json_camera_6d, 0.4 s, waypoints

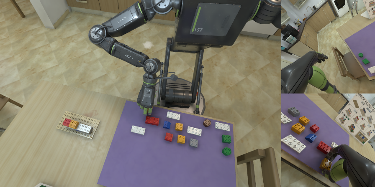R 42 74 793, 0 53 85, -23 83 -51, 25, tips 16 28 124, 24 68 125, 6 68 124, -10 40 62, -21 39 56. L 551 25 491, 0 53 85, 11 -84 53, 96, tips 15 12 123, 21 -106 124, 4 -106 125, -13 -107 122, -28 -104 102. Base. Camera 738, -1 -53 -85
{"right": {"position": [0.042, 0.074, 0.793], "rotation": [0.972, 0.197, -0.125, -0.233, 0.826, -0.514], "gripper": 0.025, "thumb": [0.016, 0.028, 0.124], "index": [0.024, 0.068, 0.125], "middle": [0.006, 0.068, 0.124], "ring": [-0.010, 0.040, 0.062], "little": [-0.021, 0.039, 0.056]}, "left": {"position": [0.551, 0.025, 0.491], "rotation": [-0.994, -0.093, 0.062, 0.112, -0.842, 0.528], "gripper": 0.096, "thumb": [0.015, 0.012, 0.123], "index": [0.021, -0.106, 0.124], "middle": [0.004, -0.106, 0.125], "ring": [-0.013, -0.107, 0.122], "little": [-0.028, -0.104, 0.102]}, "base": [0.000, 0.000, 0.000]}

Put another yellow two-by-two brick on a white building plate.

{"right": {"position": [-0.001, 0.073, 0.763], "rotation": [0.971, 0.201, -0.126, -0.237, 0.824, -0.514], "gripper": 0.010, "thumb": [0.020, 0.064, 0.108], "index": [0.021, 0.049, 0.118], "middle": [0.005, 0.051, 0.117], "ring": [-0.010, 0.041, 0.058], "little": [-0.021, 0.040, 0.053]}, "left": {"position": [0.551, 0.025, 0.491], "rotation": [-0.994, -0.092, 0.063, 0.112, -0.842, 0.528], "gripper": 0.096, "thumb": [0.015, 0.012, 0.123], "index": [0.021, -0.106, 0.124], "middle": [0.004, -0.106, 0.125], "ring": [-0.013, -0.107, 0.122], "little": [-0.028, -0.104, 0.102]}, "base": [0.000, 0.000, 0.000]}
